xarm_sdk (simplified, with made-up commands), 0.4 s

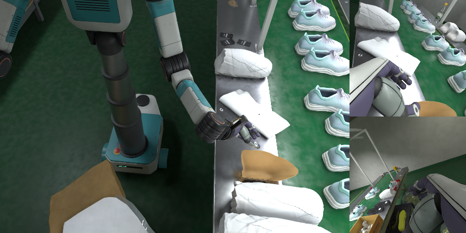R 598 -98 489, 18 87 -46, 98 -18 4, 93, tips 15 -10 122, 21 103 119, 4 105 123, -13 105 119, -28 101 98. L 341 579 131, 24 77 -59, 96 -9 28, 37, tips 15 -22 122, 21 -74 123, 4 -74 123, -12 -74 120, -27 -74 107. Camera 862 354 919, -60 -6 -80, -10 99 0
right.set_servo_cartesian([598.1, -97.9, 489.2, 174.5, -62.5, 84.8])
right.set_gripper_position(850)
right.move_thumb(14.8, -9.7, 122.0)
right.move_index(21.3, 103.4, 119.1)
right.move_middle(3.9, 105.1, 122.9)
right.move_ring(-12.6, 105.4, 119.5)
right.move_little(-28.4, 101.5, 98.4)
left.set_servo_cartesian([341.2, 579.5, 130.5, 154.6, -49.5, 104.5])
left.set_gripper_position(340)
left.move_thumb(15.2, -21.5, 121.6)
left.move_index(21.1, -73.7, 122.8)
left.move_middle(4.1, -73.9, 122.7)
left.move_ring(-12.4, -74.4, 119.7)
left.move_little(-27.5, -74.4, 107.2)

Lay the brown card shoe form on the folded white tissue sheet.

right.set_servo_cartesian([597.9, -97.9, 489.3, 174.5, -62.5, 84.8])
left.set_servo_cartesian([349.6, 587.2, 104.4, 154.7, -49.4, 103.9])
left.set_gripper_position(307)
left.move_thumb(15.2, -25.0, 121.1)
left.move_index(21.1, -72.8, 122.8)
left.move_middle(4.1, -71.4, 122.7)
left.move_ring(-12.4, -70.8, 119.7)
left.move_little(-27.5, -73.3, 108.2)
